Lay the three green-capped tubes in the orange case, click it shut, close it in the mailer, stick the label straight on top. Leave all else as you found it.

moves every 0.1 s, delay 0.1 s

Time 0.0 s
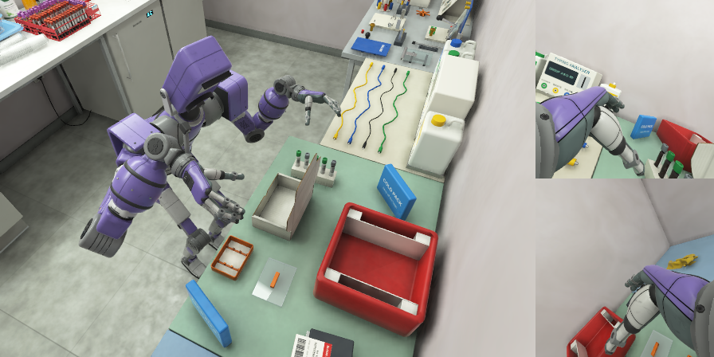C549 R483662379592539501505491400096t515488623i521606624m504606625r487607622e392697371 L550708506523537410408538492096t515512623i521394624m504394625r487393622e481766554

hold
R500497500 L500497500e498496506
R499490501e501493501 L500491500e494486516
R499482501e502486501 L499482501e492476522
R499475501e502479502 L499475501e494470523
R500471500e503476502 L500471500e498467521
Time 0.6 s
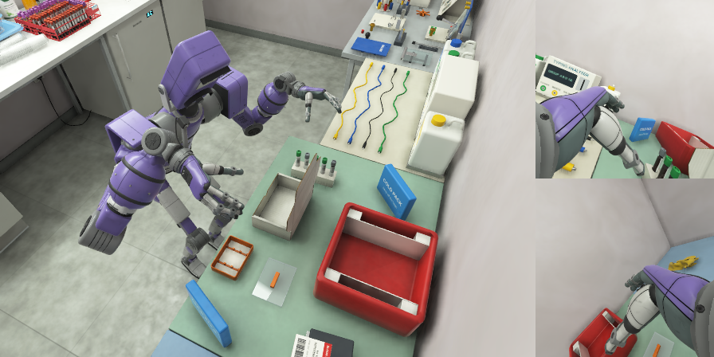C549 R482658380592538501505491401096t515488623i521606624m504606625r487607622e393694371 L549704506523537410408538492096t515512623i521394624m504394625r487393622e480761560

R500473500e502477502 L501473500e499470517
R500475500e501478502 L500475500e498471513
R500477500e499479502 L500477500e496473511
R501480499e497480502 L500480499e494474510
R501486499e495483502 L500486499e491477509
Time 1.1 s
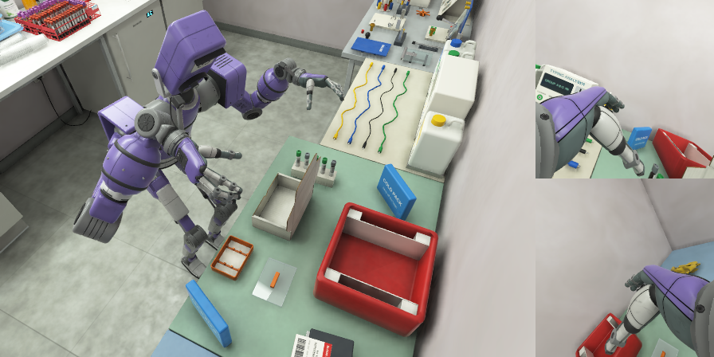C549 R482643380592539501505491401096t515488623i521606624m504606625r487607622e394681372 L549689506523537410408538492096t515512623i521394624m504394625r487393622e479745568

R501495499 Le492486508
hold
L501500500
hold
R500499500
